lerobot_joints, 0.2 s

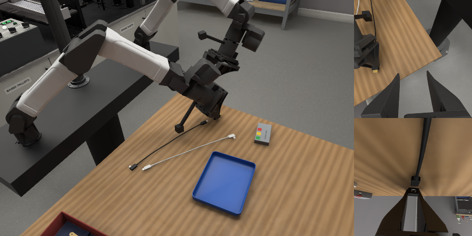R joints 39 54 73 9 73 -16, 501 110 814, 33 64 -69, -89 46 1, 19. L joints -2 41 78 78 64 56, 416 208 899, -24 -45 -86, -88 47 1, 54. Camera 778 -531 1413, -42 62 -66, 85 52 -6
{"right_j1.pos": 39.4, "right_j2.pos": 53.8, "right_j3.pos": 73.2, "right_j4.pos": 9.1, "right_j5.pos": 73.2, "right_j6.pos": -16.3, "right_grip.pos": 25, "left_j1.pos": -2.4, "left_j2.pos": 41.0, "left_j3.pos": 77.7, "left_j4.pos": 78.2, "left_j5.pos": 64.1, "left_j6.pos": 55.7, "left_grip.pos": 71}

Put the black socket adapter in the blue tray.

{"right_j1.pos": 39.4, "right_j2.pos": 53.4, "right_j3.pos": 72.4, "right_j4.pos": 10.5, "right_j5.pos": 73.4, "right_j6.pos": -16.1, "right_grip.pos": 12, "left_j1.pos": -2.4, "left_j2.pos": 41.0, "left_j3.pos": 77.7, "left_j4.pos": 78.2, "left_j5.pos": 64.1, "left_j6.pos": 55.7, "left_grip.pos": 71}
